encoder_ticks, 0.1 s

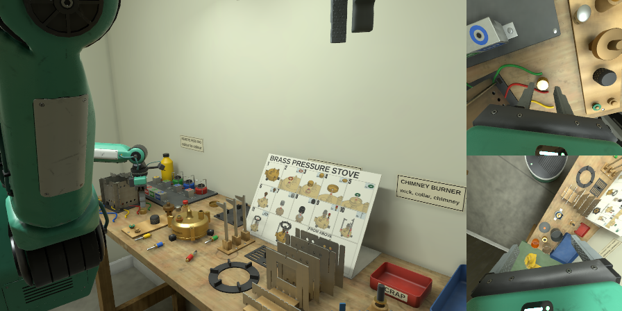R joints 2 147 6 66 -37 115 -149, 402 -531 602, 0 0 -100, 65 76 0, 110. L joints 103 87 -111 116 -92 83 10, 443 482 49, 0 -1 -100, -34 -94 1, 41. Torso joints 600. Base. Camera 36 -802 548, 55 80 -23, 82 -57 -4
2072,3718,2118,2795,1628,3361,355,110,3224,3035,790,3372,1002,2990,2158,41,600,0,0,2048

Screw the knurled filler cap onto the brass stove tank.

2072,3718,2118,2795,1628,3361,355,110,3218,3036,788,3371,998,2983,2156,41,600,0,0,2048
